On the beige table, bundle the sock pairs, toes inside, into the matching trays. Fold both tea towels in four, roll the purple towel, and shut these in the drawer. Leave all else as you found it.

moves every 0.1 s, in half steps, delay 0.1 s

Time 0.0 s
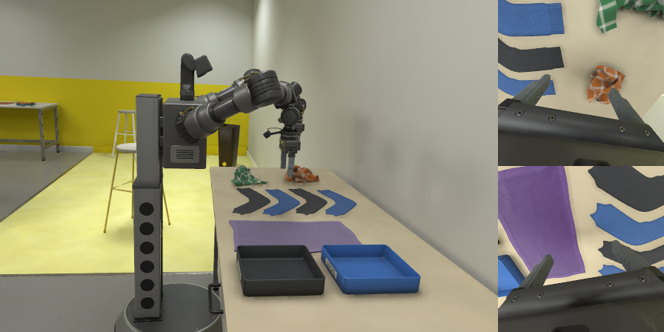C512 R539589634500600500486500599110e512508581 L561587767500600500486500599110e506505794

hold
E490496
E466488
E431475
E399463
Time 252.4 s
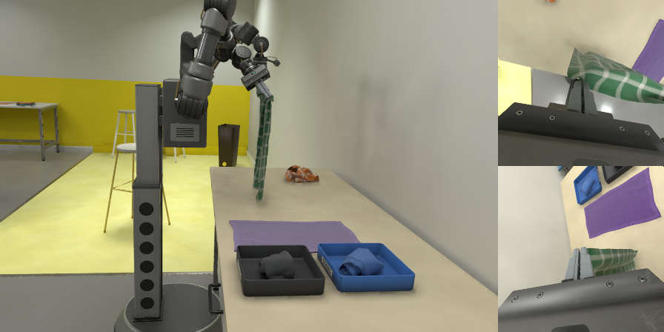C512 R520519657555570454419557488002e469436640 L511519726500600500514500401002e475447781

R503500484 L501500484
R501500486 L501500486
R501500490 L501500490
R500500494 L500500494
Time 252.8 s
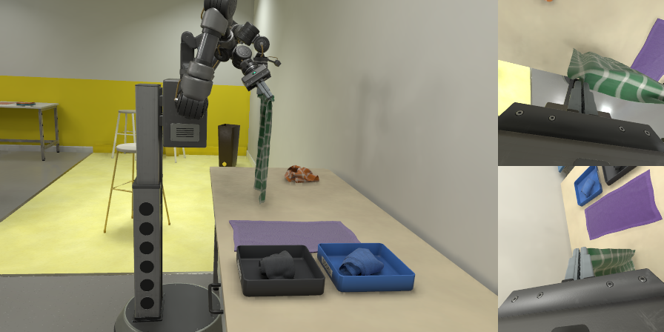C512 R521519654555569454419557488002e470436637 L511519723500600500514500401002e476447778

R502504498 L502502498
R506508500 L506508500
R512516503 L512516503
R516520503 L516522503
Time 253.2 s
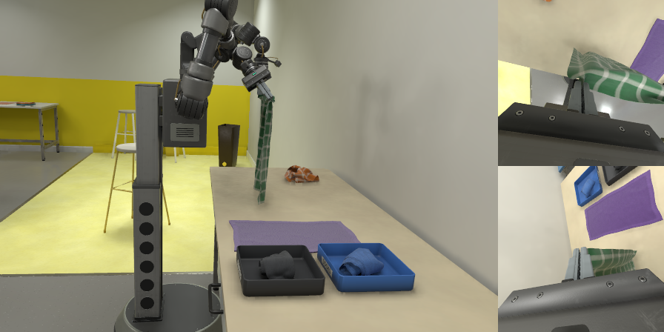C512 R522520654555569454419557488002e471436636 L512520722500600500514500401002e477448778

R520526504 L520526504
R520528502 L520528504
R522530502e529512518 L522528502
R522528504 L522528502
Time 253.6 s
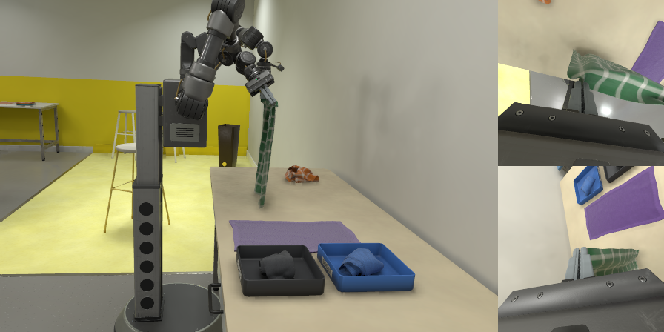C512 R525525654555569454419557488002e476438639 L516525723500600500514500401002e480450778

R526530504 L526530502
R528530504 L528532504
R532534505e528514524 L532534505
R534536505e518512532 L536536505
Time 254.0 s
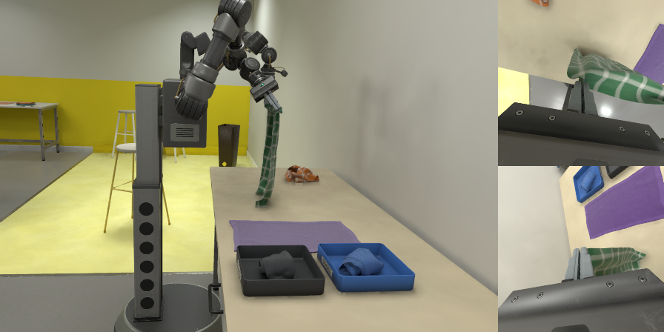C512 R530531655555569454419557488002e483441642 L521531723500600500514500401002e485453777

R536536505e524516532 L538538505500500498500
R538538505 L538538505
R542540505 L540540505
R546544506 L544542506
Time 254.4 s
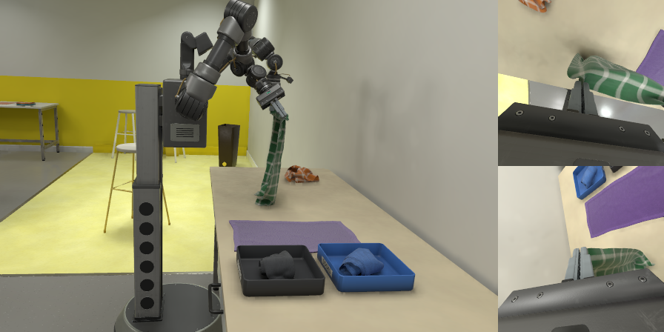C512 R538538656555569454419557488002e488444648 L528539724500600500514500401002e490458776

R548544506 L550544506
R550546508 L550546508
R552548508 L552548508
R554550508 L554550508
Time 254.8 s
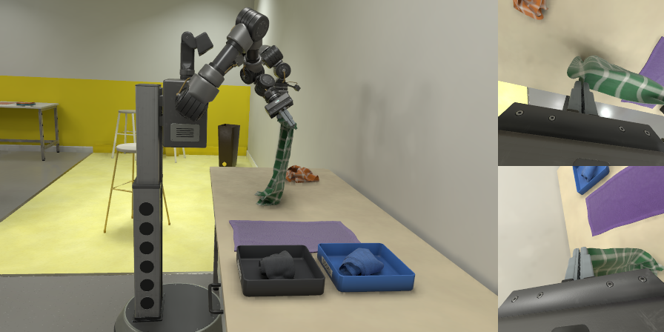C512 R547547657555570454419557489002e499451651 L538547726500600500514500401002e496463774

R556550506e549544520 L558552507
R560552507e547546520 L560554507
R562554507e547552516 L562554507
R563558509e549558514 L563556509
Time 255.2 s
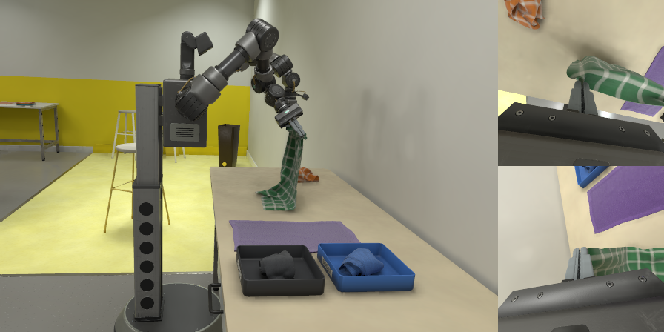C512 R558557659555569454419557488002e509460655 L549558727500600500514500401002e503471771

R567560511e552562508 L567558509
R569560510e554568506 L569562510
R571562510 L571564510
R570560508 L570560508
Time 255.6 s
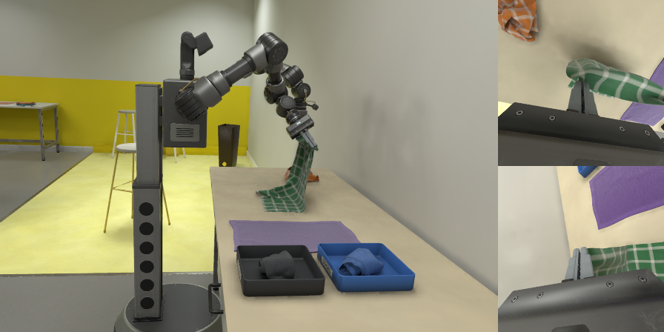C512 R571569661555569454419557488002e519472657 L562569729500600500514500401002e510481766

R546540508 L546540506
R518516503 L520516502
hold
hold
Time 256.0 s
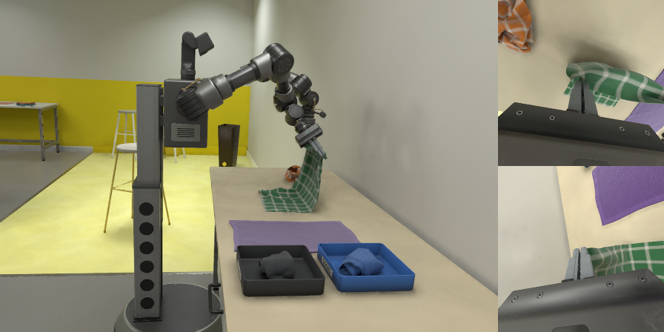C512 R580576662555569454419557488002e525481659 L570577730500600500514500401002e514490760

hold
hold
hold
R504502498 L502500500
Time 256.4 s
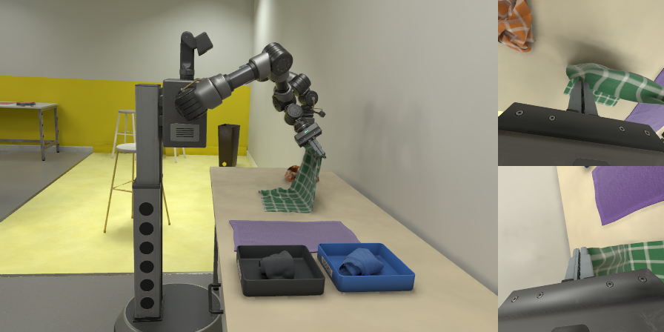C512 R579576662556569454419557488002e525481659 L570576730501600500514500401002e514489760

L502500500
R502500500
hold
hold
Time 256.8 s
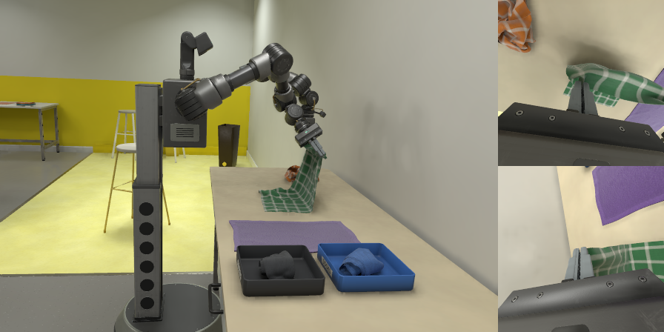C512 R580576662556569454419557488002e525482659 L570576730500600500514500401002e514490760

hold
hold
hold
hold
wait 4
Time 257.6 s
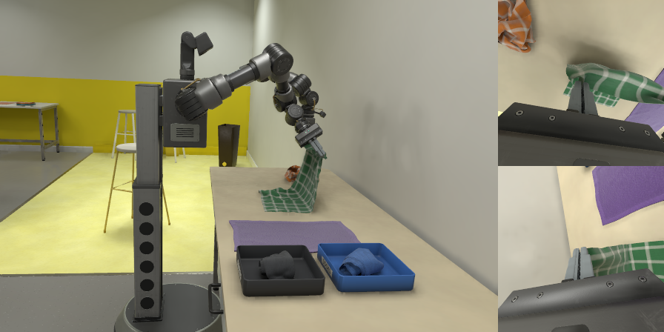C512 R580576662555569454419557488002e525482659 L570576730500600500514500401002e514490760

R490516501502500500500 L492512499
R482532503504498500500 L484528501
R476542502504498500500 L478538500
R478542502504498500500 L476538500
R476542504504498500500 L474538500
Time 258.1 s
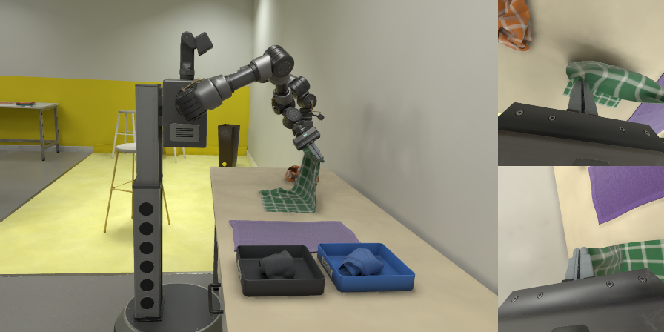C512 R577581662556570456419557489002e527484658 L568581730501600500514500401002e515491762

R472544504504496500500e507520507 L472540500
R470542502504496500500e507520509 L470540498
R468544499506496500500e507522507 L468542497
R468544499506496500500 L466544499500502500500
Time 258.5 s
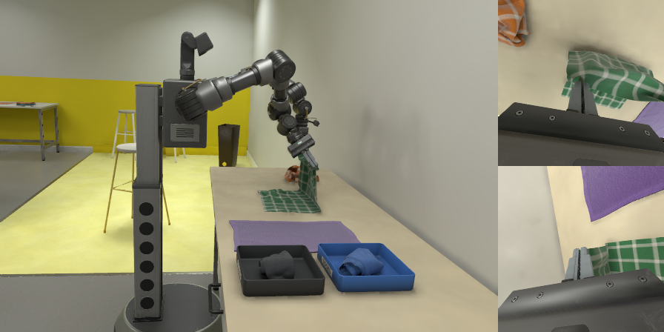C512 R572590663556572459419557488002e528489660 L563588730501600500514500401002e516494766

R464548501506496500500 L464546499500504502500
R462550501506496500500e516538501 L460548497500504502500
R458550501506496500500e523548488 L458550499500504500500
R456550498508496501500 L454552498500504500500
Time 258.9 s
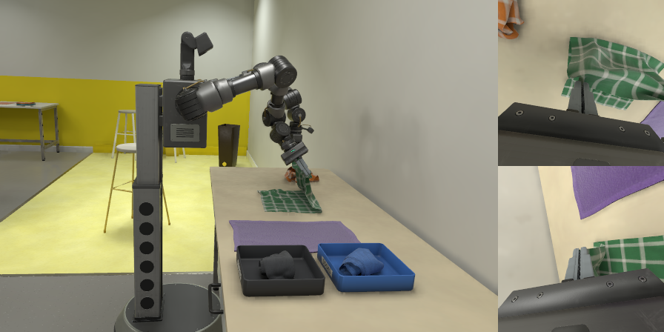C512 R565599663557573463419557489002e531494661 L556597729500600500512500401002e517498770

R456550498508496501500 L452552496500506500500
R456548498506494500500 L452550496
R456548500506494500500 L452548496500504500500
R456544500506496500500 L454546498498504500500
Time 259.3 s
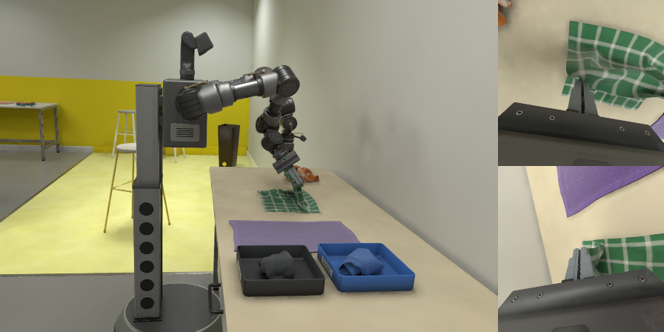C512 R557608662558575469419557489002e534504660 L547607729500600500509500400002e519503773

R458542499506496500500 L456544496
R460540499506498500500 L458542497500502500500
R462538499 L458540497
R466534499504502500500 L462536497
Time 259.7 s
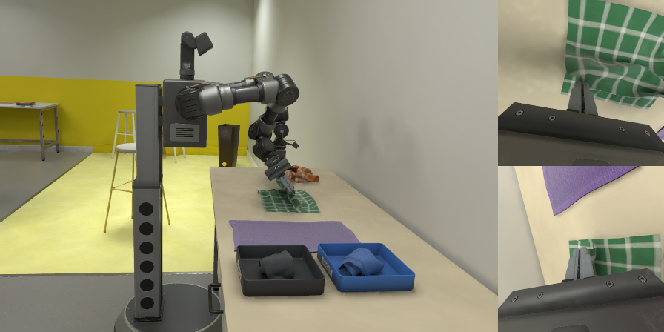C512 R549617662558577474419558489002e535512664 L538616728500600500507500400002e520509774

R466534499504502500500 L462536497
R466534499504502500500 L464536499e504524496
R466532499504500500500 L464534497e504524496
R466528499504500500500 L464532497e504532504
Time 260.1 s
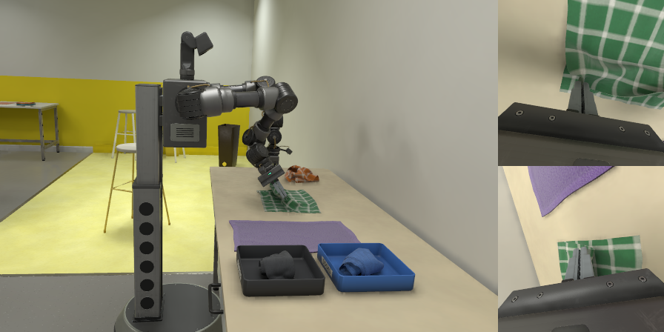C512 R542624662558578475419558491002e534520668 L531623728500600500507500400002e521514774

R466528499504500500500e497540514 L464530497e502542506
R470526500504502500500e499542508 L466530499e502542506
R472524500504502500500e498544504 L470526498
R482516499 L480516498
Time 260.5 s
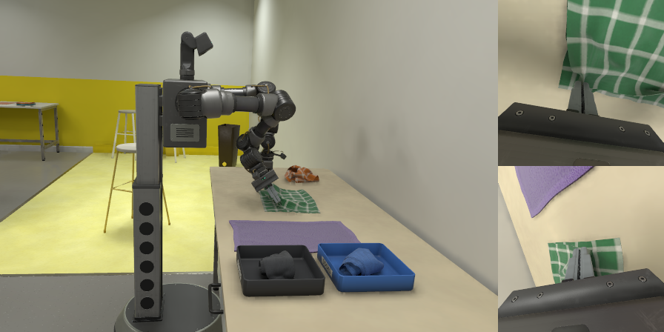C512 R536629662557579477418557493002e533528671 L524630727500600500507500400002e521521775

R492506499 L490506497500502500500
hold
L500500500
hold
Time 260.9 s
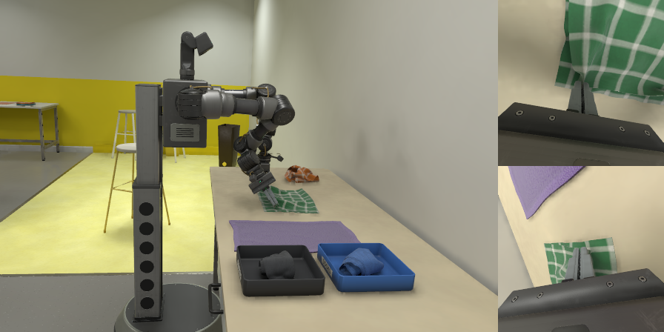C512 R533631662557579478418557494002e533532672 L522632727500600500507500400002e522523774

hold
hold
R498498500 L498498500
hold
R498498500
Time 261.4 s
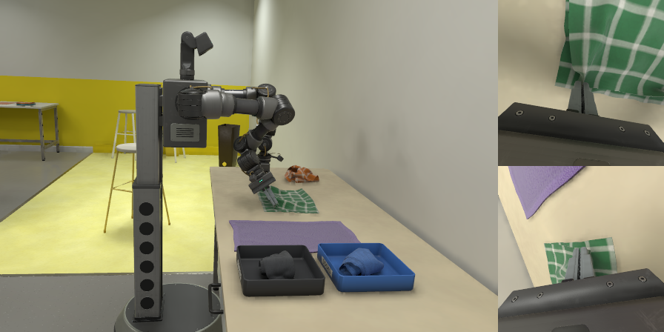C512 R533631662557579478418557494002e533532672 L521632727500600500507500400002e522523774

hold
hold
hold
R500504498502500502500 L496506504
R502510496502500504500 L492512505
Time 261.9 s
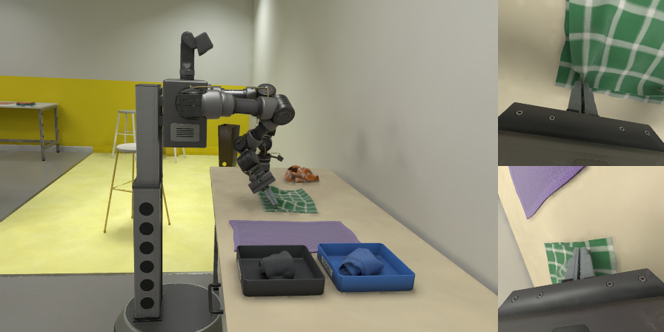C512 R533631662557579478418557494002e533532672 L521632727500600500507500400002e522523774

R504512494502500506500 L487516507
R505512492502498506500 L487514507
R505512492502498506500 L487516509
R504512494502500506500 L487516509
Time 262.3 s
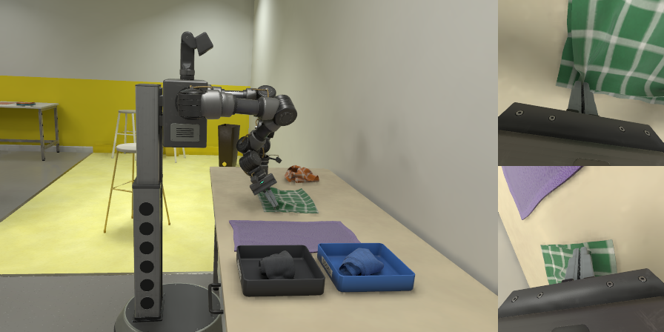C512 R534633661554581479416554494002e535532667 L519634728500600500507500400002e522525775

R504512494502500506500 L487516509
R502512494500500506511 L489514507500500500511
R500508496500500504500 L493510507
R496500498500500502514 L497504508500500500514e499510516
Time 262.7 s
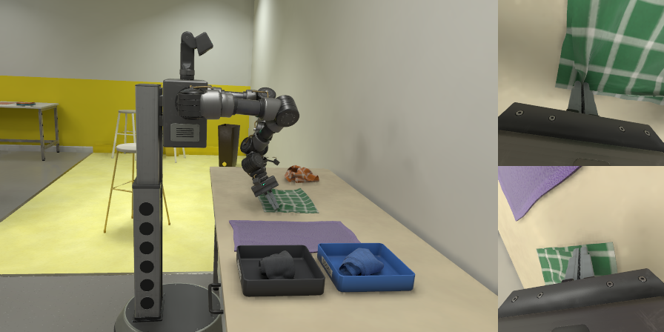C512 R534636660551584479414550494002e537532661 L517637730500600500507500400002e521528776

R494496500 L499502510e497512514
R494494500500500500508 L497500510500500500508
R494494500 L499500510
R494498498 L499502508500500500508
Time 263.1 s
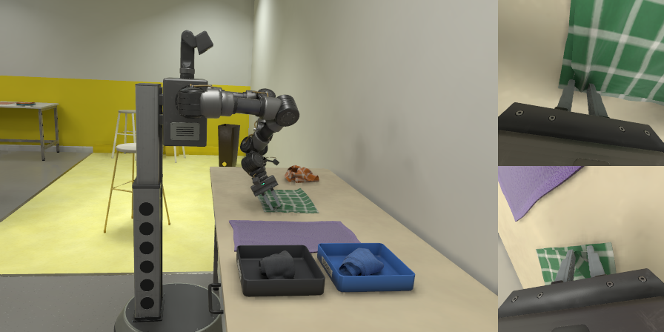C512 R534635660550584479414550494024e537531661 L517638732500600500507500400024e521530779

R490496499502500506500 L499500508
R486492501503498512500 L499500508500500500508
R484490501503498516500 L499500508
R486488499505498516503 L499498508
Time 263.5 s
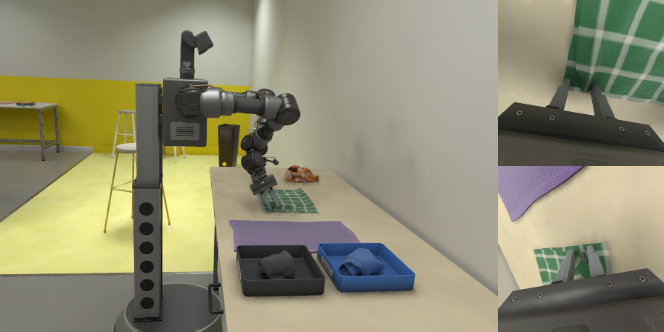C512 R531634659546587480411546494024e537530659 L517638733500600500507500400040e521530781

R486486499507498519500 L500488506
R486480501509496519504 L500478504
R486476501508496521500e509474416 L500470502
R488474499508496521500e506482404 L500468504
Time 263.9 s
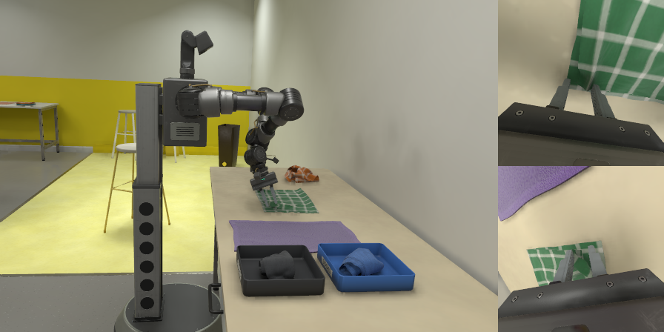C512 R529631660536592485407535494028e540524648 L517635734500600500506500400040e521528782

R490472497508498523500e500484398 L502466506
R492470495508496521504e496482403 L504464506
R495470494507486519500 L501464510500498500500
R499468492503476514500 L501462514
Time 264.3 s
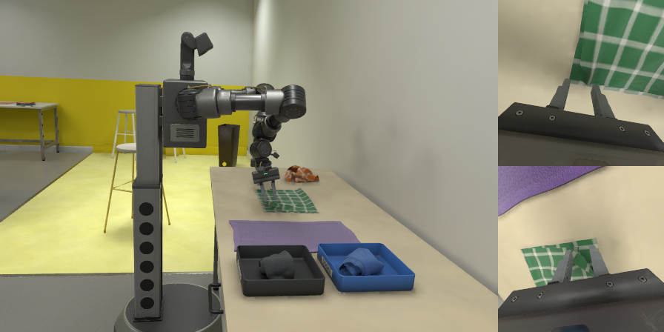C512 R527625659522597490403522493032e540521630 L517629735500600500507500400040e520523784

R501468486501472512500 L500462522500496500500
R504466480501472512503 L502462528
R506466472503472512500 L503462536500496500500
R509466469503470512500 L503460542e481458541
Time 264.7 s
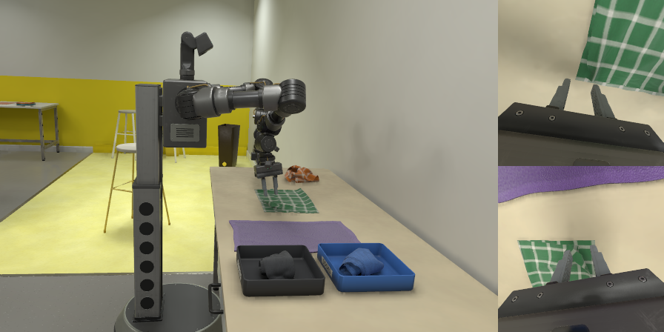C512 R527619656515599495404513475035e538515617 L517621740501600500509500400040e518517789

R511466461501470510500 L502458550500496502500
R512464457501470510504 L502458554
R514460453501470512500 L503456560500496500500
R516460449501470512500e459490416 L505456565
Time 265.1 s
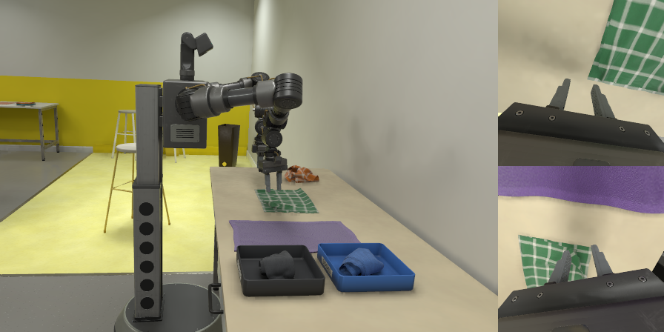C512 R530612648508600499410507456039e532510601 L518613750500600500511500401040e514509798

R520460445501470512500e458494422 L504454571502496500500
R520464445501472510500 L503456568
R513476463500482506500 L500472544
L500490520500498500500
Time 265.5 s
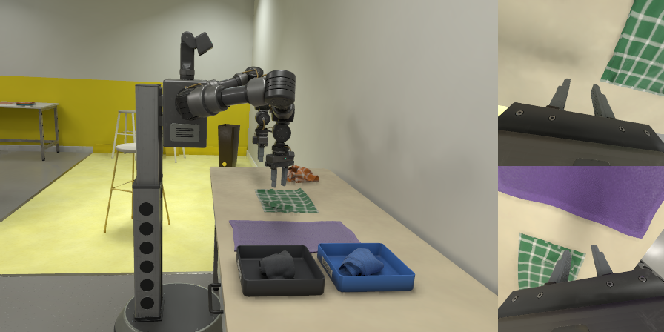C512 R533605638501600501420501440039e524508586 L519604763500600500513500401040e506502811

R500498498
hold
hold
R500500500
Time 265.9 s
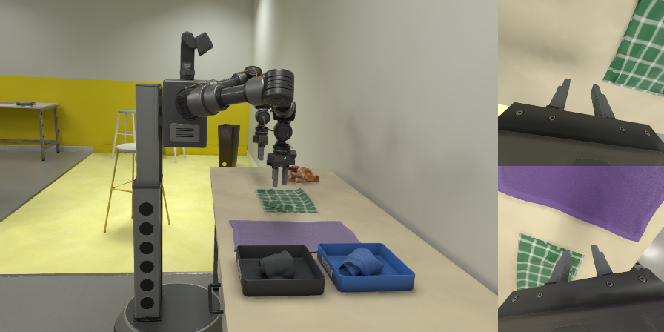C512 R534604637500600500421500439039e523507584 L519604764500600500514500401040e504501813

L498498500
hold
hold
hold
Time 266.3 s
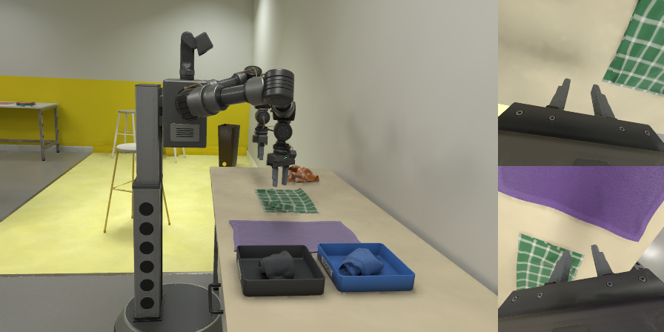C512 R534604637500600500421500439039e523507584 L518604764500600500514500401040e504501813

R518516530500486500496
R533532559500470500491
R544544576500460500500
R542544572500460500495
